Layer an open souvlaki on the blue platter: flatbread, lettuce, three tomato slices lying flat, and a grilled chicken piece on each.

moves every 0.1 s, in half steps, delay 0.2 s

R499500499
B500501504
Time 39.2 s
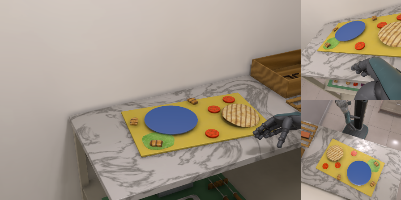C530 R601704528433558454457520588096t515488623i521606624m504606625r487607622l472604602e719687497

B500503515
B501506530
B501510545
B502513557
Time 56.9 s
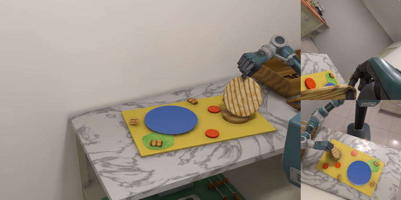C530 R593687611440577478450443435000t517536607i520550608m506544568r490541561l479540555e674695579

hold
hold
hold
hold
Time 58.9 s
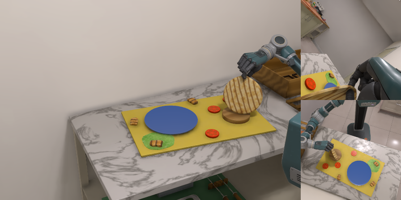C530 R593687611440577478450443435000t517536607i520550608m506544568r490541561l479540555e674695579

hold
hold
hold
R481498493500502500500
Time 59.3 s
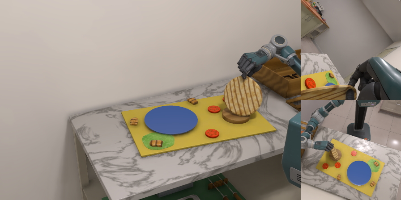C530 R593687611440577478450443435000t517536607i520550608m506544568r490541561l479540555e674695579

R460500490500506500500
R432500485500510500500
R413500481500514500500
R399500478501518501500e459512505
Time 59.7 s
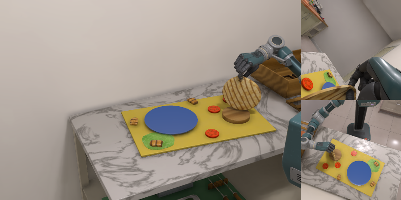C530 R586687610439577480447443437000t517536607i520550608m506544568r490541561l479540555e671697580

R393502479501518501500e456512505
R392500480501518501500
R391500479501518501500
R391500479501520501500
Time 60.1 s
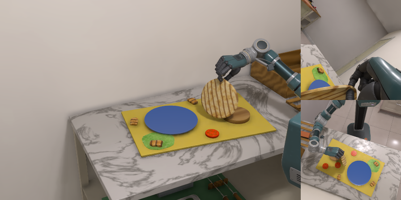C530 R564688606438577488440443444000t517536607i520550608m506544568r490541561l479540555e661700581

R391500479501520501500
R391500479501520501500
R391500479501518501500
R391500479501518501500
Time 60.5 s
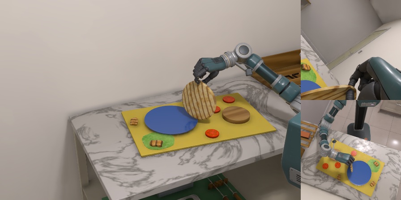C530 R541688603436577497433443452000t517536607i520550608m506544568r490541561l479540555e647701581

R391500479501520501500
R391502479501520501500
R392502480501518501500
R402512484501518501500
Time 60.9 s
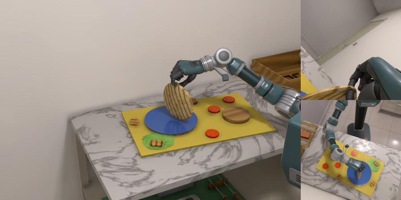C530 R518689599436577505428443461000t517536607i520550608m506544568r490541561l479540555e632700579

R422522489501518499500
R472536501503514494500e486500495
R519546512505506491500
R547552520507502490500
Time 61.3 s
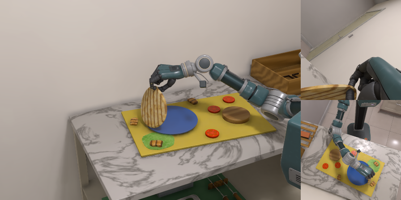C530 R502693598439578513423445468000t517536607i520550608m506544568r490541561l479540555e621699577

R550550520504500490500
R549548519504500490500
R548548516504500490500
R550548517505500489500
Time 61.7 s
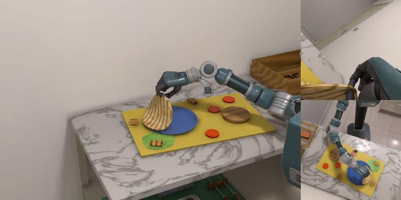C530 R513704603444582516419451467000t517536607i520550608m506544568r490541561l479540555e630702578

R550546517504500487500
R547546517504500487500
R546546516505500489500
R537542513505500489500
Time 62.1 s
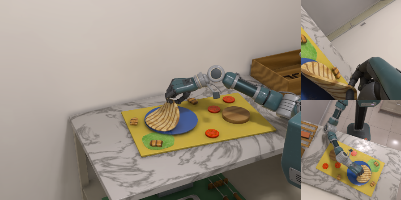C530 R523714607451585519415459466000t517536607i520550608m506544568r490541561l479540555e638704578

R530538509505500489500
R524536506504500487500
R523536505504500487500
R520532505505500489500
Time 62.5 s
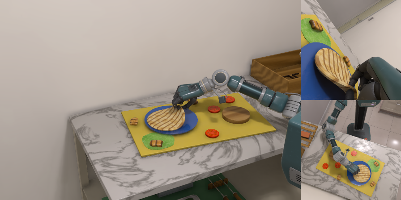C530 R530723610459588522412468464000t517536607i520550608m506544568r490541561l479540555e643705578

R516528504505500491500i500497498
R510516501t500501499i499501499m500500501r500500501l500500501
Rt500497499i498509500m500500504r500499503l500499502
Rt500493501i498514500m500500505r500498503l500499504
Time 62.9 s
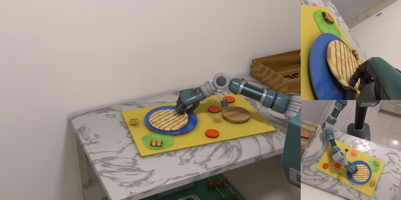C530 R534729611464590524411474463000t517536607i519551608m506544569r490541561l479540555e645706578

Rt500493500i498513500m500499503r500499503
Rt500496500m500500502r500500502
Ri500502500
Rr500501501
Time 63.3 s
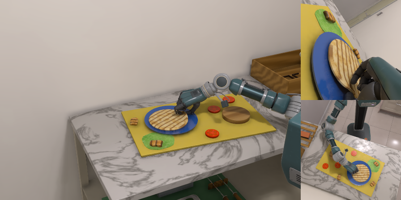C530 R534729611464590524411474464010t517529607i518565607m506543573r490540565l478539559e645706578

R501498499t500497500i500503500
R510496501t499495500i499505500
R520494505
R524490506t500497500
R524484506
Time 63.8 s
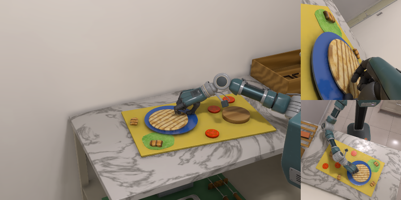C530 R535729612464590524411474464016t517525606i517569608m506543574r490540566l478539559e647705578

R520470505
R516458504
R510456501
R506466500
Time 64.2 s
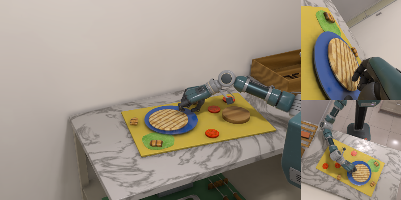C530 R540724614464590524411474464018t517524606i517570608m506543574r490540566l478539559e650703580

R501482499
R501492499
hold
hold
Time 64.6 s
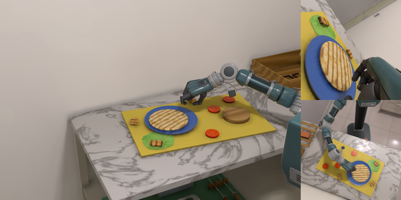C530 R541719614464590524411474464018t517524606i517570608m506543574r490540566l478539559e650701581

hold
hold
R499500499
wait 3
R498498496e506482508
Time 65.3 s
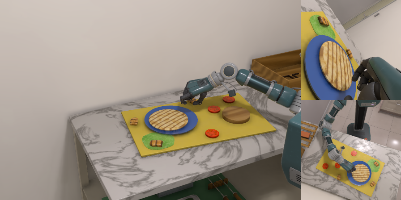C530 R541719615464590524411474464018t517524606i517570608m506543574r490540566l478539559e650702581

Re515462519
R500498497500500500500e519450524
Re518448522
R501498496e515448519
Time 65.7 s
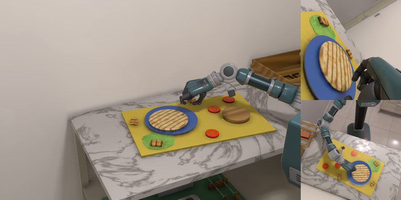C530 R540719614464590524411474464018t517524606i517570608m506543574r490540566l478539559e653695584

Re510448518
Re507450515
Re506448514
R498500496e503452511
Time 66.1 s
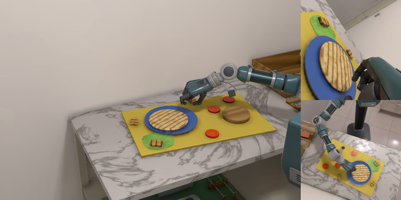C530 R541719615464590524410474464018t517524606i517570608m506543574r490540566l478539559e656684587

Re499454510
Re497456509
R501498496e496458507
R501498496499498499500e492458506
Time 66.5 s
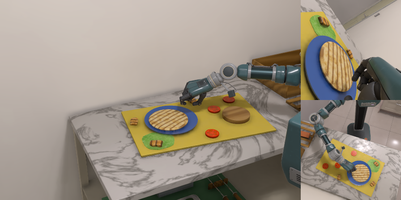C530 R540719615464590524411474464018t517524606i517570608m506543574r490540566l478539559e656674590

R501498496e493456504
Re494460503
R500500494e492462503
Re492470503
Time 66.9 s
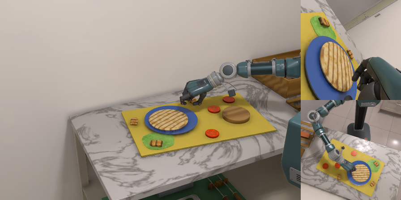C530 R541719615464590524411474463018t517524606i517570608m506543574r490540566l478539559e655664591

R500498497
hold
hold
hold
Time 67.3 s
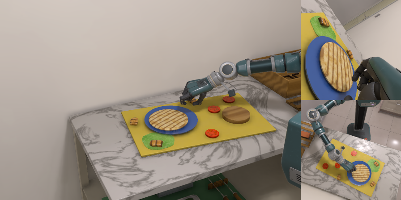C530 R541719615464590524411474463018t517524606i517570608m506543574r490540566l478539559e654660591

hold
Rt500498504i499504506
Rt501489513i498514514
Rt502476517i498527516
Rt498469512i500529509
Rt498476504
